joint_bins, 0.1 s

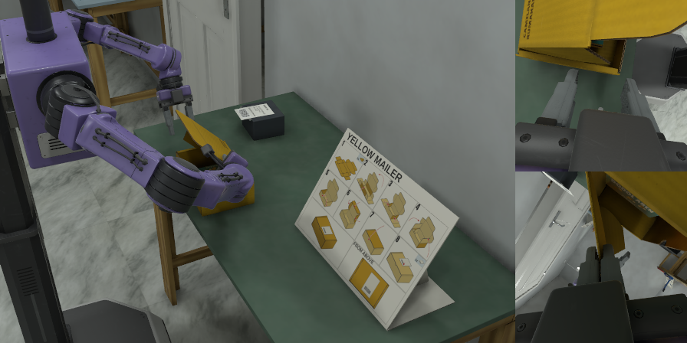R joints 70 62 71 108 10 -29 13, 449 -86 144, 20 93 -31, -70 -8 -71, 7. L joints 44 67 115 124 -77 -71 -20, 393 144 135, 2 -49 -87, -100 -2 -1, 53. Torso joints 789. Base. Camera 4 -1478 1091, 30 77 -56, 93 -37 -1

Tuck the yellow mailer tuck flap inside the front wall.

128 128 128 128 128 128 128 1 138 124 132 129 134 111 141 144 128 128 128 128
